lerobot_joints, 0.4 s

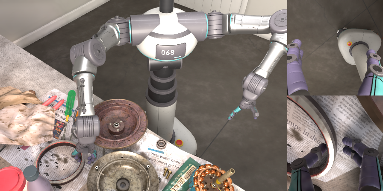R joints 113 26 20 58 -46 -60 -82, 433 -325 14, 0 -19 -98, 0 98 -19, 20, tips 0 -17 96, 8 15 97, -8 15 97. L joints 127 55 27 116 97 54 -42, 292 257 -14, 0 0 -100, 0 -100 0, 83, tips 0 50 96, 8 -49 97, -8 -49 97. Torso joints 193. Camera 943 -192 825, -69 8 -72, 11 99 0
{"right_j1.pos": 112.6, "right_j2.pos": 26.4, "right_j3.pos": 19.5, "right_j4.pos": 58.2, "right_j5.pos": -45.9, "right_j6.pos": -60.0, "right_j7.pos": -82.3, "right_grip.pos": 25, "right_thumb_x.pos": 0.0, "right_thumb_y.pos": -16.6, "right_thumb_z.pos": 95.9, "right_index_x.pos": 7.6, "right_index_y.pos": 15.1, "right_index_z.pos": 96.8, "right_middle_x.pos": -7.6, "right_middle_y.pos": 15.2, "right_middle_z.pos": 96.9, "left_j1.pos": 127.3, "left_j2.pos": 54.6, "left_j3.pos": 26.7, "left_j4.pos": 116.4, "left_j5.pos": 96.9, "left_j6.pos": 53.6, "left_j7.pos": -42.2, "left_grip.pos": 100, "left_thumb_x.pos": 0.0, "left_thumb_y.pos": 50.0, "left_thumb_z.pos": 96.0, "left_index_x.pos": 7.6, "left_index_y.pos": -49.4, "left_index_z.pos": 96.7, "left_middle_x.pos": -7.6, "left_middle_y.pos": -49.4, "left_middle_z.pos": 96.7, "t1.pos": 193.4}

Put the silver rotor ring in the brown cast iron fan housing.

{"right_j1.pos": 112.6, "right_j2.pos": 26.4, "right_j3.pos": 19.5, "right_j4.pos": 58.2, "right_j5.pos": -45.9, "right_j6.pos": -59.9, "right_j7.pos": -82.3, "right_grip.pos": 10, "right_thumb_x.pos": 0.0, "right_thumb_y.pos": -12.8, "right_thumb_z.pos": 96.0, "right_index_x.pos": 7.6, "right_index_y.pos": 7.9, "right_index_z.pos": 96.9, "right_middle_x.pos": -7.6, "right_middle_y.pos": 7.4, "right_middle_z.pos": 97.0, "left_j1.pos": 127.3, "left_j2.pos": 54.6, "left_j3.pos": 26.7, "left_j4.pos": 116.4, "left_j5.pos": 96.9, "left_j6.pos": 53.5, "left_j7.pos": -42.2, "left_grip.pos": 100, "left_thumb_x.pos": 0.0, "left_thumb_y.pos": 50.0, "left_thumb_z.pos": 96.0, "left_index_x.pos": 7.6, "left_index_y.pos": -49.4, "left_index_z.pos": 96.7, "left_middle_x.pos": -7.6, "left_middle_y.pos": -49.4, "left_middle_z.pos": 96.7, "t1.pos": 193.4}
